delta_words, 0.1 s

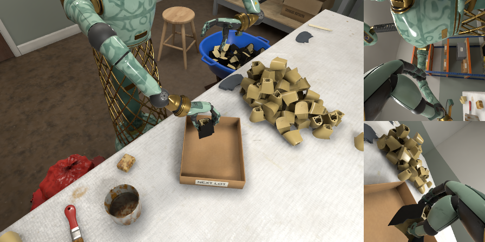R 87 600 503, 35 93 -8, 92 -32 25, 38, tips 12 6 104, 18 56 106, 3 56 105. L 110 467 776, -50 48 -72, 81 57 -18, 69, tips 12 2 104, 18 -80 106, 3 -80 105. Camera 716, 0 76 65, 100 0 0

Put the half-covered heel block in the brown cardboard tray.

R down 8 near 2 tipnear 4 cw 2 tipleft 2 close 15t500508500i499494499m500497499 L right 0t500500500i500500500m500500500
